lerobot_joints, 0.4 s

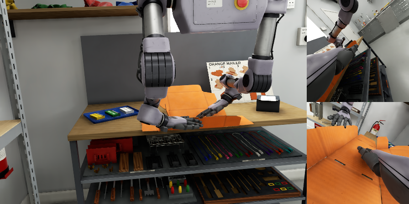R joints -2 -5 89 39 -97 -84, 308 -114 781, -22 11 -97, 1 99 11, 30, tips 56 104 74, 30 144 97, 5 154 102, -20 146 95, -45 123 84. L joints -49 2 116 70 -58 -103, 109 92 796, 18 -35 -92, -34 86 -39, 27, tips 55 -104 74, 30 -139 102, 5 -153 101, -20 -144 98, -46 -129 75. Torso joints 566. Base. Camera -893 311 1214, 97 -8 -23, -10 -99 -4
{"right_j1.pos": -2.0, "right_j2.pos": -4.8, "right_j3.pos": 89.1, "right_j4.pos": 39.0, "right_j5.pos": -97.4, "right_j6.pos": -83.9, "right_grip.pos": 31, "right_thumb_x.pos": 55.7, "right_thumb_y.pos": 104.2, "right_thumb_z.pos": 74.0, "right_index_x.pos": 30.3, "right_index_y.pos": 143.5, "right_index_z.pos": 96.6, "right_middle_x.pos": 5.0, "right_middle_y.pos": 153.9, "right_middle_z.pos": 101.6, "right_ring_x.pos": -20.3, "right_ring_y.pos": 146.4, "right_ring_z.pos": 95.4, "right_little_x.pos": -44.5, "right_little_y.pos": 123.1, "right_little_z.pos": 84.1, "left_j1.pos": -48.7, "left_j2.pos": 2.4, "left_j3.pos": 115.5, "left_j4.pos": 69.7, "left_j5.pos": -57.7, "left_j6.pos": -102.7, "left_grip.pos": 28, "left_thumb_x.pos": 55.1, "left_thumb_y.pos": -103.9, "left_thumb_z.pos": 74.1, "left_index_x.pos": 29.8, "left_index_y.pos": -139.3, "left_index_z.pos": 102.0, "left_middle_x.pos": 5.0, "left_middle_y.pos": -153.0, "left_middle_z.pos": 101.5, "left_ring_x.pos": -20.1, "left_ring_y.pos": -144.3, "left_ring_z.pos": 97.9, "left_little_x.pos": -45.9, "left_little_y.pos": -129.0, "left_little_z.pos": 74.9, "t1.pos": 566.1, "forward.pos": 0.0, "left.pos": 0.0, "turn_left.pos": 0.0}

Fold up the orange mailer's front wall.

{"right_j1.pos": -1.8, "right_j2.pos": -6.6, "right_j3.pos": 87.7, "right_j4.pos": 33.0, "right_j5.pos": -97.8, "right_j6.pos": -83.3, "right_grip.pos": 15, "right_thumb_x.pos": 55.0, "right_thumb_y.pos": 104.7, "right_thumb_z.pos": 74.0, "right_index_x.pos": 29.7, "right_index_y.pos": 142.7, "right_index_z.pos": 97.4, "right_middle_x.pos": 5.0, "right_middle_y.pos": 143.6, "right_middle_z.pos": 112.0, "right_ring_x.pos": -18.3, "right_ring_y.pos": 133.4, "right_ring_z.pos": 108.4, "right_little_x.pos": -43.6, "right_little_y.pos": 120.4, "right_little_z.pos": 87.8, "left_j1.pos": -48.8, "left_j2.pos": 19.1, "left_j3.pos": 118.1, "left_j4.pos": 69.0, "left_j5.pos": -55.0, "left_j6.pos": -90.3, "left_grip.pos": 29, "left_thumb_x.pos": 55.1, "left_thumb_y.pos": -103.9, "left_thumb_z.pos": 74.1, "left_index_x.pos": 29.8, "left_index_y.pos": -140.6, "left_index_z.pos": 100.6, "left_middle_x.pos": 5.0, "left_middle_y.pos": -153.0, "left_middle_z.pos": 101.4, "left_ring_x.pos": -20.1, "left_ring_y.pos": -144.9, "left_ring_z.pos": 97.4, "left_little_x.pos": -41.5, "left_little_y.pos": -109.3, "left_little_z.pos": 95.8, "t1.pos": 564.7, "forward.pos": 0.1, "left.pos": 0.0, "turn_left.pos": 0.0}
